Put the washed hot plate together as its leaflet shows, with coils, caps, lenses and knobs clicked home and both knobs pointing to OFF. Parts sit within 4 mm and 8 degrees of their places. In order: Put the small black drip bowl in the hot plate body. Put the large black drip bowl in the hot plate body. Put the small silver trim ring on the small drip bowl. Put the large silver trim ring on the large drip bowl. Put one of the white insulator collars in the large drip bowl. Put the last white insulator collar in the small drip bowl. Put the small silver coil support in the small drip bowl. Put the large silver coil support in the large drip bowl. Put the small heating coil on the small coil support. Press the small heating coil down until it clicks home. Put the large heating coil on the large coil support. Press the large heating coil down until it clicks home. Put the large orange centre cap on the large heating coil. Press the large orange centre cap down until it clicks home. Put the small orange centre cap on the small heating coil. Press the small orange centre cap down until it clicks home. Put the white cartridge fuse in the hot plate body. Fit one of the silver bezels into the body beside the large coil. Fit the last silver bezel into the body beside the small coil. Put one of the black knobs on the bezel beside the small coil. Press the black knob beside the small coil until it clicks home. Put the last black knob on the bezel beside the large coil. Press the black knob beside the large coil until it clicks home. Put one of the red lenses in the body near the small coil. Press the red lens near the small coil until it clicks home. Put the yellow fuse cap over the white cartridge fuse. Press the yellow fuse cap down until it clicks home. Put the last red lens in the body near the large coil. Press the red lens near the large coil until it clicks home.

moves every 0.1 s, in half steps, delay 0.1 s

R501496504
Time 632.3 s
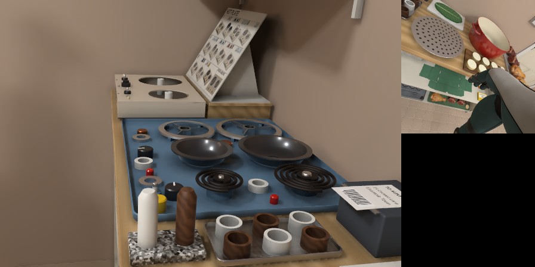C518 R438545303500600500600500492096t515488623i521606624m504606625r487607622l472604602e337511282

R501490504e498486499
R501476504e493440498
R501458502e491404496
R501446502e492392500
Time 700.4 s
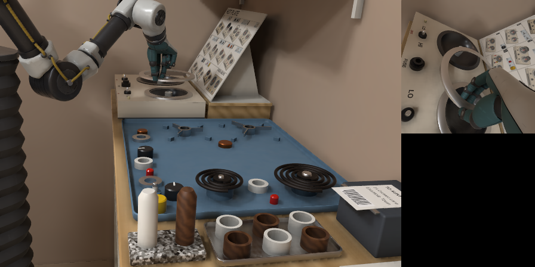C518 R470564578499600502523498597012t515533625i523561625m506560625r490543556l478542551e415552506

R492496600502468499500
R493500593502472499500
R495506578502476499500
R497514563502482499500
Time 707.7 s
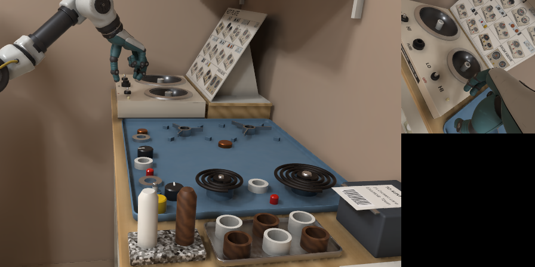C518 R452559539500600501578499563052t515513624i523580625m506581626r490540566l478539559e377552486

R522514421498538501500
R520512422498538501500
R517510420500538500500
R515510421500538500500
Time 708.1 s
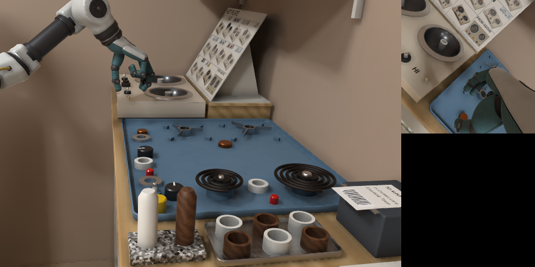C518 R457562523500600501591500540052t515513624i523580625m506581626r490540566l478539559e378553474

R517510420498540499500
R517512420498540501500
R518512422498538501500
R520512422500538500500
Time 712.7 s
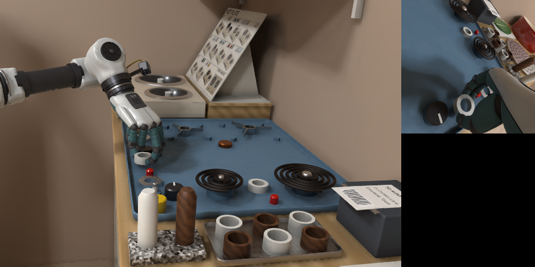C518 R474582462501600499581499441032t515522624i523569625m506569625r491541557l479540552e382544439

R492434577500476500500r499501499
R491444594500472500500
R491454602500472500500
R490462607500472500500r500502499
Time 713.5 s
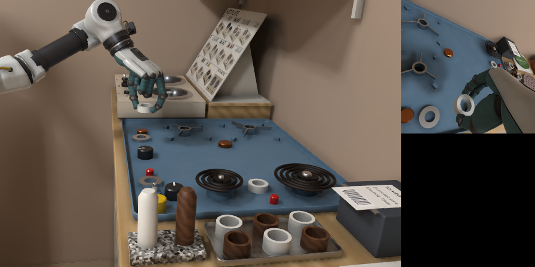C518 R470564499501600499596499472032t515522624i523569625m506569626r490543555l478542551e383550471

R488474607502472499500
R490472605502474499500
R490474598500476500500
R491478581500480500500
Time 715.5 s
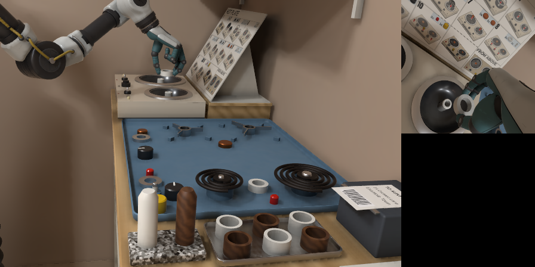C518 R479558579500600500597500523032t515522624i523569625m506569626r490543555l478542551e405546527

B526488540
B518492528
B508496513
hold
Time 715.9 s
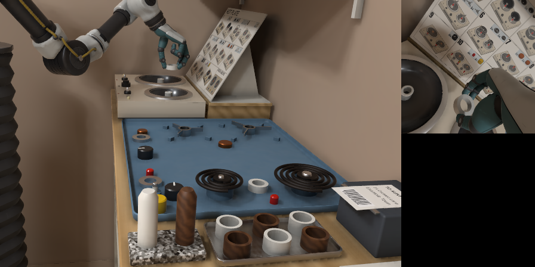C518 R480558602500600500594500533032t515522624i523569625m506569626r490543555l478542551e410546538

hold
hold
hold
hold
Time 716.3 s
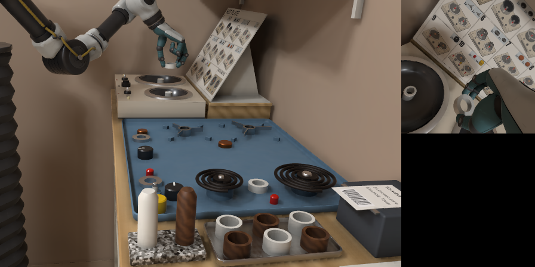C518 R479557600501600500594499533032t515522624i523569625m506569626r490543555l478542551e410546538

R501498502
hold
hold
hold
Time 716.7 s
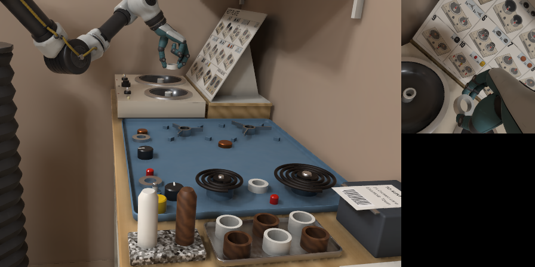C518 R480557601501600500594499533032t515522624i523569625m506569626r490543555l478542551e411546538

hold
R490500517500496500500
R481506536500492500500
R469510560500486500500
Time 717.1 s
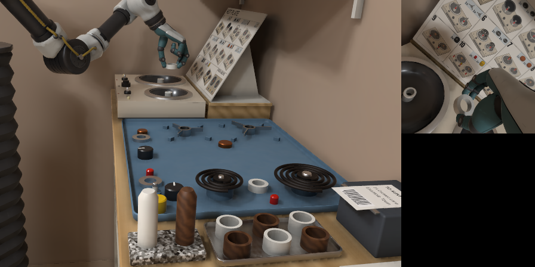C518 R479558603500600500594500535032t515522624i523569625m506569626r490543555l478542551e409545540

R461518577500480500500
R458526586502478499500
R459534578502478499500
R473536551502482499500
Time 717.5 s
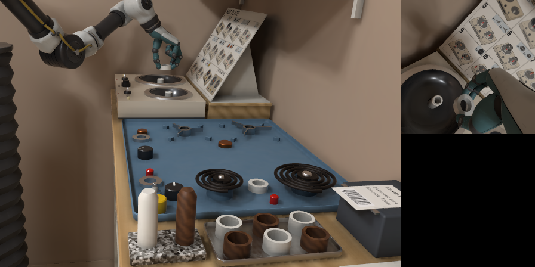C518 R472563618500600500588500547032t515522624i523569625m506569626r490543555l478542551e403542548

R486534525
R493522506502496499500
hold
hold
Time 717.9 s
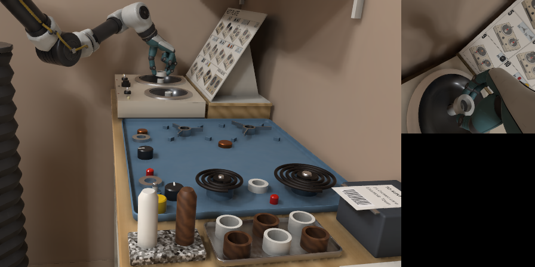C518 R469569623500600501585499553032t515522624i523569625m506569626r490543555l478542551e402542548

hold
hold
R498504501498500499500
R498510501495500497500
R498510501
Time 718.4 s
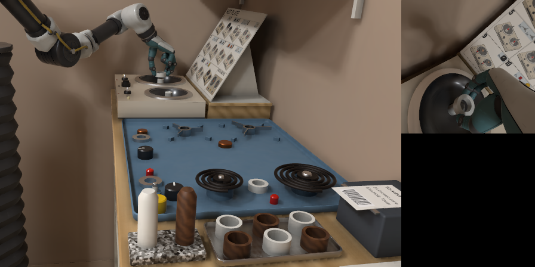C518 R469570623501600500585500553032t515522624i523569625m506569626r490543555l478542551e401542549

R498506501i500494499m500491497
R498508499
R498510499
R498514499
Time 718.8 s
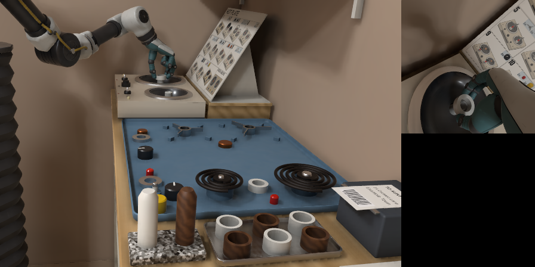C518 R469573624501600499585500553032t515522624i524569625m506569625r490543555l478542551e401542549

R498518499
R498522499
R498522499
R498518499
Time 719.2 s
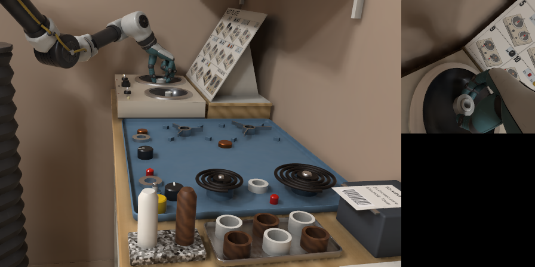C518 R469577624501600499585500553032t515522624i524569625m507569625r490543555l478542551e401543548

R498512499
hold
hold
hold
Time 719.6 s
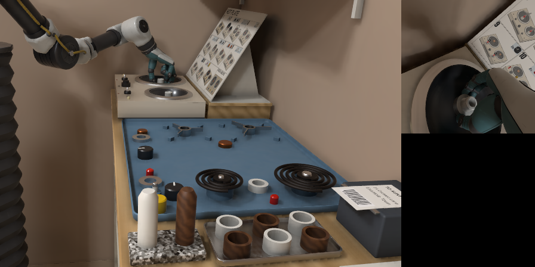C518 R469580624501600499585499553032t515522624i524569625m507569625r490543555l478542551e401544547

R498498499t502511498i499495499m499493498
Rt501504499i500498499m500498499
R498496499t500499500i500501500m500501500
Rt499497500i500503500m501504500
Rt500495500i500505500m500505500
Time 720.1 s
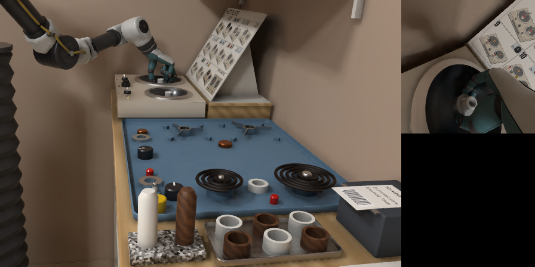C518 R469580623501600499585500553034t516520624i525570625m506570626r490543555l478542551e401544547

Rt500493500i500509500m500509500r500498504l500500503
Rt500496500i499506500m500506500l500499503
Rt500499500r500498507l501498506
Rr500500504l500499503
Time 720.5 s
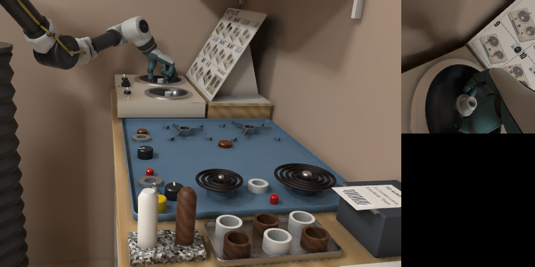C518 R469580623501600499585499553048t515515624i524578625m507578626r490541559l478541554e401544547

Rr500500502l500500503
R496494501r500500502l500500502
R496480501
R498466499r500500502
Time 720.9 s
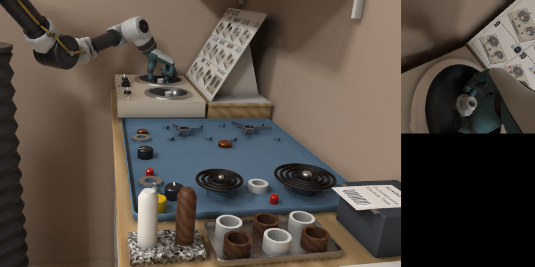C518 R469579624501600499585500553047t515515624i523578625m507578626r490541564l478540558e401543548

R498452499r500500502l501500501
R499448496500498500500t500498500i500503500m500502500
R507446481500492500500r500499501
R520450459500484500500i500502500r500499501l500499501
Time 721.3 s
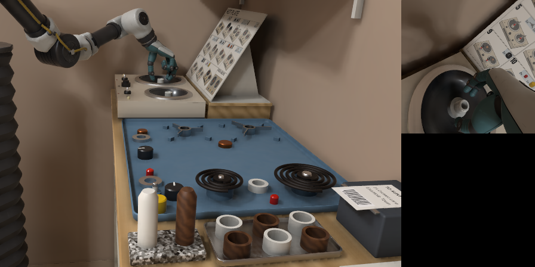C518 R469571623501600499584499554049t515515624i523579625m507579626r490541565l479540559e402542548

R534462435500474500500
R542474418500468500500
R546488411501466502500
R546492411501466502500
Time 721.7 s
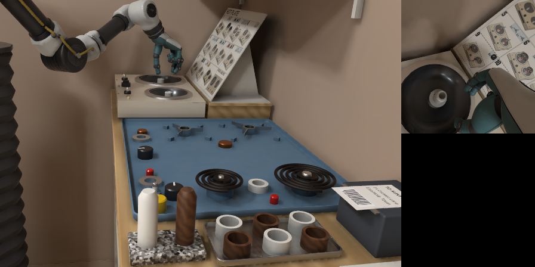C518 R477565610501600499573499568051t515514624i524580625m507580626r490540566l479539560e413547535

R543494415500468500500
R537494425500472500500
R528494443500480500500
R518496460500488500500
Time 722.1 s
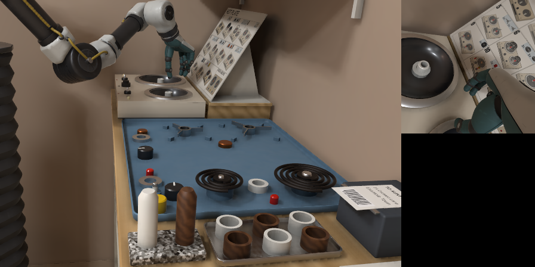C518 R486564594501600500557500582051t515514624i524580625m507580626r490540566l479539560e425546517

R509496479
hold
hold
hold
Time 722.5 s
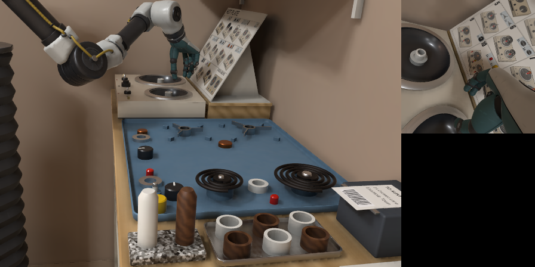C518 R488564590501600500555500584051t515514624i523580625m507580626r490540566l479539560e428546513

B499499500
B497497500
B494495500
B490492500
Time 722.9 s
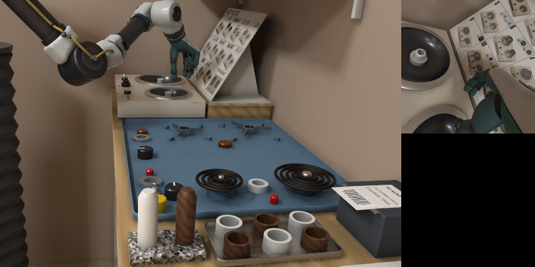C518 R488564590501600499555500584051t515514624i524580625m507580626r490540566l479539560e428546512

B487489500
B484486500
B481484500
B478482500
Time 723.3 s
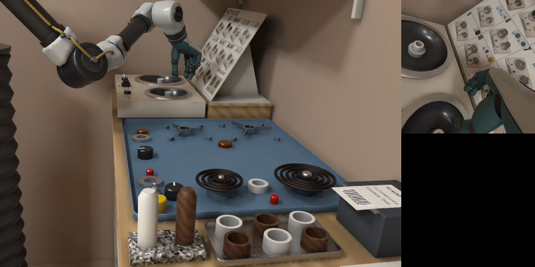C518 R490564581501600500555500584051t515514624i524580625m507580626r490540566l479539560e430546503

B476480500
B474478500
B471476500
B469474500
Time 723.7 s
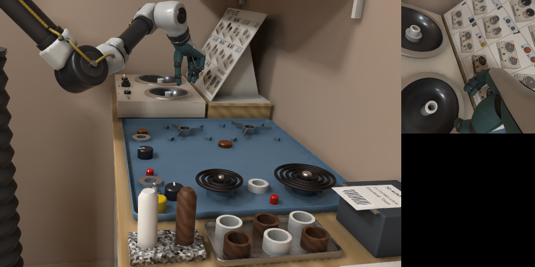C518 R493564567501600500555500584051t515514624i524580625m507580626r490540566l479539560e433546488

B468473500
B466472500
B465470500
B464469500
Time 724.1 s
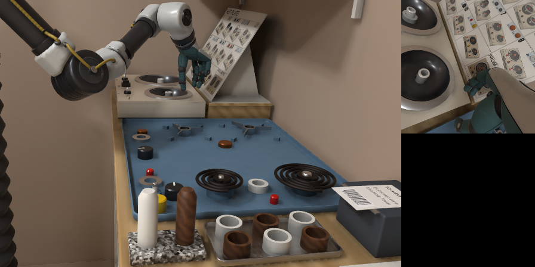C518 R497564549501600500555500584051t515514624i523580625m507580626r490540566l479539560e437546469

B464469500
B463469500
B462469500
B463470500
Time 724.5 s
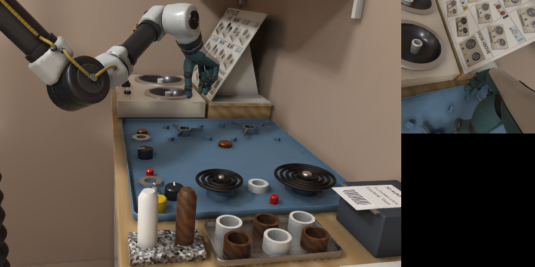C518 R502564528501600500555500584051t515514624i524580625m507580626r490540566l479539560e442546448

B464470500
B465470500
B466471500
B467472500
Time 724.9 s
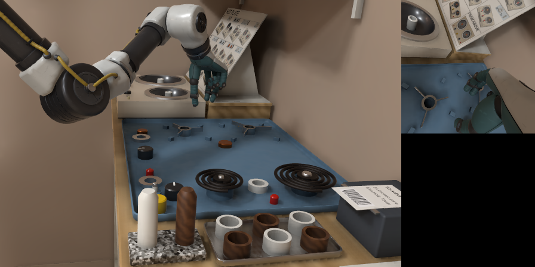C518 R506564507501600500555500584051t515514624i524580625m507580626r490540566l479539560e446546428

B469474500
B471476500
B473478500
B476480500
